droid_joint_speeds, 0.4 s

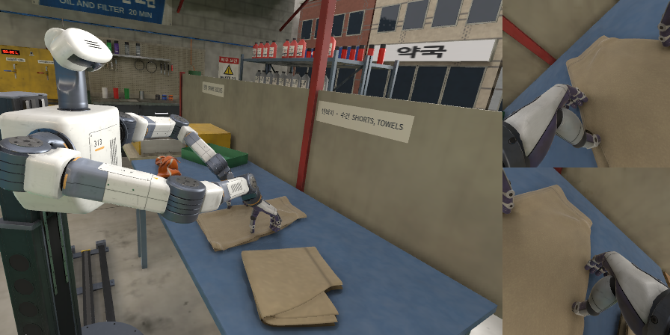R joints 77 -7 -95 58 -127 53 -131, 622 179 27, 0 -1 -100, 87 49 -1, 72, tips 15 3 124, 21 90 125, 4 90 126, -12 91 122, -28 92 108. L joints 73 71 -96 115 -144 68 -90, 516 370 27, 1 0 -100, -87 -49 0, 72, tips 15 -3 124, 21 -91 126, 4 -90 125, -13 -91 122, -27 -92 108. Torso joints 661. Base. Camera 550 -807 580, 1 95 -30, 100 2 8

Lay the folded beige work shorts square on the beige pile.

[-0.02, -0.01, -0.01, -0.02, -0.01, -0.02, -0.01, 0.25, 0.000, 0.000, 0.000, 0.000, 0.000, 0.000, 0.000, 0.000, 0.000, 0.000, 0.000, 0.000, 0.000, 0.000, 0.000, -0.01, -0.01, -0.01, -0.01, -0.02, -0.01, 0.01, 0.25, 0.000, 0.000, 0.000, 0.000, 0.000, 0.000, 0.000, 0.000, 0.000, 0.000, 0.000, 0.000, 0.000, 0.000, 0.000, 0.000, 0.000, 0.000, 0.000]
